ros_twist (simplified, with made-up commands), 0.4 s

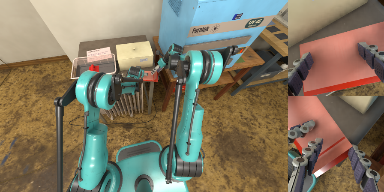R 653 -250 33, 24 33 -91, 40 -89 -22, 52. L 676 -132 16, 60 -23 -76, -38 -93 -1, 91. Camera 39 -16 765, 49 -11 -86, -22 -97 0

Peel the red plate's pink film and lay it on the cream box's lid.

right_twist: {linear: {x: -0.012, y: -0.003, z: 0.003}, angular: {x: 0.27, y: -0.09, z: -0.53}}
right_gripper: {position: 0.037}
left_twist: {linear: {x: 0.000, y: -0.001, z: 0.000}, angular: {x: 0.00, y: 0.00, z: 0.00}}
left_gripper: {position: 0.089}
